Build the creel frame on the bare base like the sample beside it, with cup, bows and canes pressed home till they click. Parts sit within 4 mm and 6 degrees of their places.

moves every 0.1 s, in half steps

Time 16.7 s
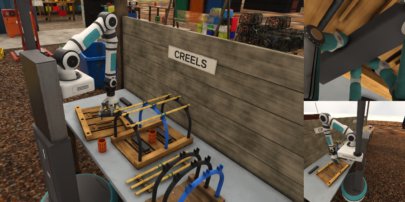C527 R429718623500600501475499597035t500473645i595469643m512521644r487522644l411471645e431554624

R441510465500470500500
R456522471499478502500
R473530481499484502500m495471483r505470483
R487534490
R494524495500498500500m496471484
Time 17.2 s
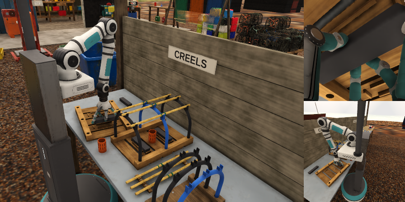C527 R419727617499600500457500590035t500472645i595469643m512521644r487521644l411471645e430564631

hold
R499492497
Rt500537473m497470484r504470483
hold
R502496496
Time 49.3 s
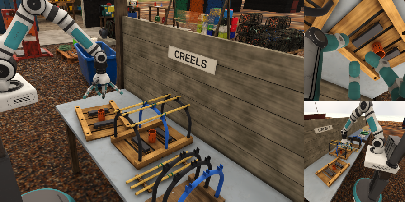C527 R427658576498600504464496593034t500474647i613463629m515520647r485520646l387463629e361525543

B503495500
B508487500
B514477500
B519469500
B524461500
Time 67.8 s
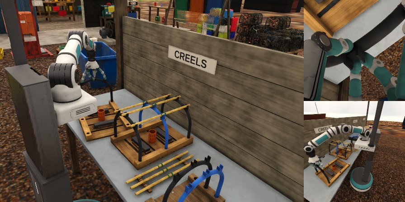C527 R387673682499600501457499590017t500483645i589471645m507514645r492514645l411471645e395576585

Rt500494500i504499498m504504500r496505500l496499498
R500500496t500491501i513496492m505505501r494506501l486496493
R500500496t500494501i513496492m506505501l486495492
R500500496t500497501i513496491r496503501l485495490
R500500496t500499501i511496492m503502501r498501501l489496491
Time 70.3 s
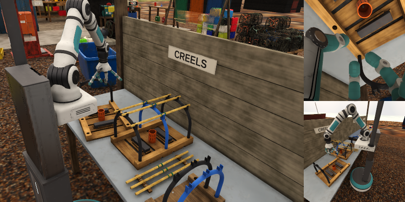C527 R421660631498600502453497588034t500475647i612464629m515521646r485520647l387463629e410530554

R575498385499498502500
R575498386
R575498386498498499500
R573500386
R575500385500498500500
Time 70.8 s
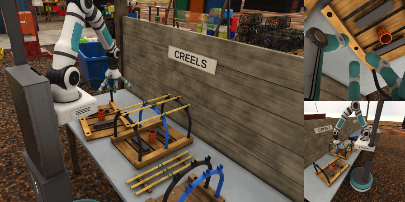C527 R442660600497600502452497587034t500475647i612464629m515521646r485520647l387463629e417521537

R575498385500496500500
R577498385
R576498387499498497500
R575498386499498497500
R575498386498498499500
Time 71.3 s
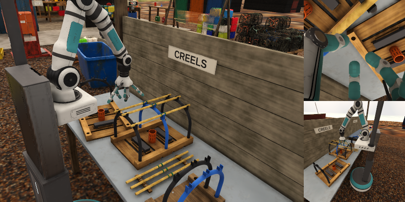C527 R463660568497600503449496586034t500475647i612464629m515521646r485520647l387463629e422516522

R577498385500498500500
R577500385500498500500
R577500385498498499500
R577500385498496499500
R577500385
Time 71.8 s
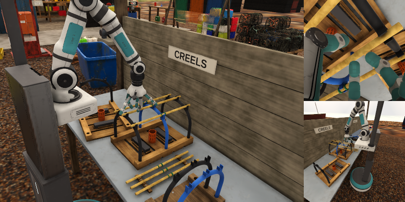C527 R484660537496600504447494585034t500475647i612464629m515521646r485520647l387463629e429517511

R579500386
R579500386498498499500
R577500385
R577500385498498499500
R579500386498496499500
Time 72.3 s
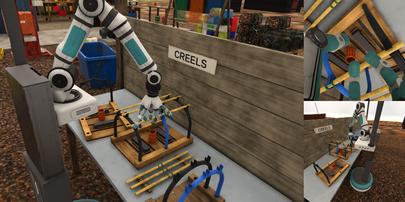C527 R505661506496600504446494584034t500475647i612464629m515521646r485520647l387463629e441521501

R579500386
R579500386498498499500
R576500387500498500500
R576500387501498498500
R576500387499498497500
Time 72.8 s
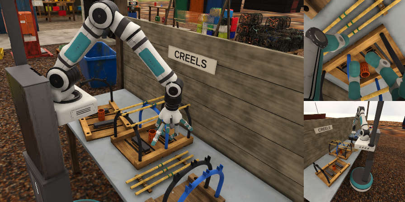C527 R526661474496600505443493582034t500475647i612464629m515521646r485520647l387463629e455530487

R574500388498498499500
R572500392498498499500
R567500398498498499500
R555500415500498500500
R542502435
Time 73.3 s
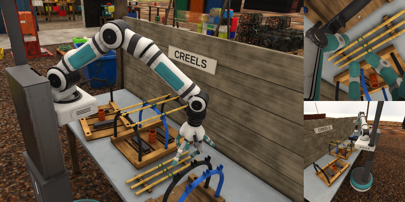C527 R545661446495600505442493581034t500475647i612464629m515521646r485520647l387463629e467547474

R527510459499498497500
R513512475
R504506491
hold
hold
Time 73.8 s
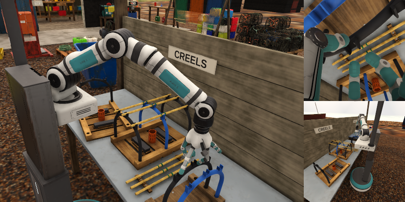C527 R550664439496600505441493580034t500475647i612464629m515521646r485520647l387463629e470552470

R497498501
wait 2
R497498503
R496496505
R496496505
hold
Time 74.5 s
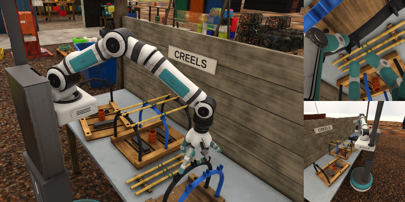C527 R550664440496600505441494580034t500475647i612464629m515521646r485520647l387463629e469552471

hold
R500510504
R501524507
R501532507
R498532504
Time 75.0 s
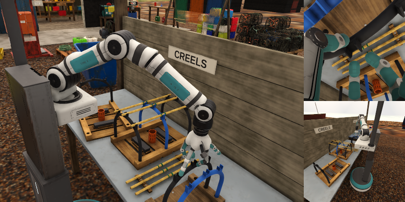C527 R550668441496600505441494580034t500475647i612464629m515521646r485520647l387463629e471554471

R497532503
R495526502
R497514501
hold
hold
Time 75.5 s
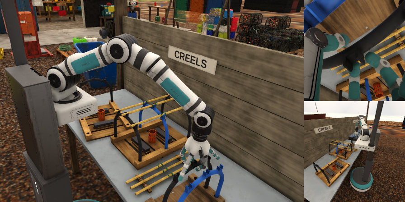C527 R550674441496600505441494580034t500475647i612464629m515521646r485520647l387463629e473557470

hold
Rt500504500m499498500r502497500
Rt500507500m497495500r504494500
Rt500510500m495492500r506492500
Rt500505500m494491500r503495500
Rt500505500m497496500r504495500
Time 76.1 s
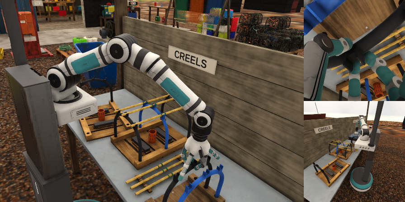C527 R550674441496600505441494580021t500482647i612464629m511515647r489515648l387463629e473557470

Rt500509496m497496497r505493496l501500501
Rt500524485i496501504m489486488r512483487l505502504
Rt500533473i494502505m483476479r518475477l506502505
R498482499t500531475i494502505m485478481r516476479l506502505
R498456499t500532475i494502505m485476481r516474479l506502505
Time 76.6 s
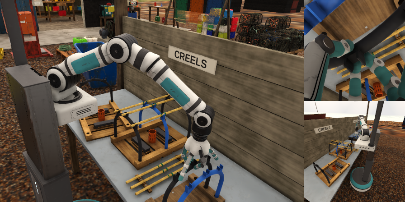C527 R550673441496600505441493580015t500485646i607465634m508514645r492514646l393465634e472557470

R498436499t500533472i494502505m484474478r516471476l506502505
R497428503t500535471i494502504m484473477r517470474l506502504
R488432521i494502504l506502504
R476440549501502498500i494502504l506502504
R464446571i493502504l507502504
